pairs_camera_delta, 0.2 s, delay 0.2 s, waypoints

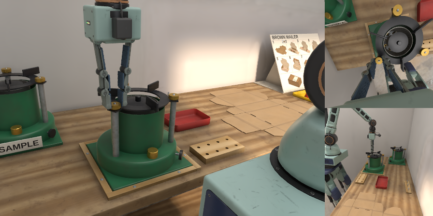R -103 -24 556, -5 92 38, 82 -18 54, 23. Base. Camera 398, 5 -92 -39

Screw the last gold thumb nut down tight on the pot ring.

position x=+1 y=+0 z=+1 rotation rx=-1.1 ry=+18.1 rz=+7.7 grip=-13 | base forward=+0 left=+0 turn_left=+0.0
